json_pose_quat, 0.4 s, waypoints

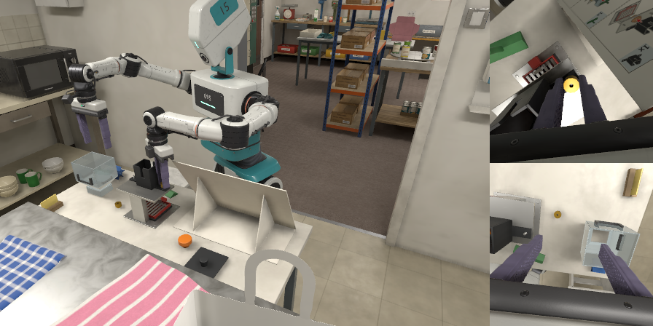R 571 -130 277, 0 0 -100, 39 -92 0, 95. L 437 107 155, 0 0 -100, 6 100 0, 25. Base. Camera 889 1083 810, -57 -66 -48, -76 66 0
{"right": {"position": [0.571, -0.130, 0.277], "rotation": [0.002, -0.980, -0.197, 0.001], "gripper": 0.095}, "left": {"position": [0.437, 0.107, 0.155], "rotation": [0.000, -0.030, -1.000, 0.000], "gripper": 0.025}, "base": [0.000, 0.000, 0.000]}

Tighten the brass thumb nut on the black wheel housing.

{"right": {"position": [0.570, -0.130, 0.277]}, "left": {"position": [0.437, 0.107, 0.156], "rotation": [0.001, -0.274, -0.962, 0.000], "gripper": 0.040}}
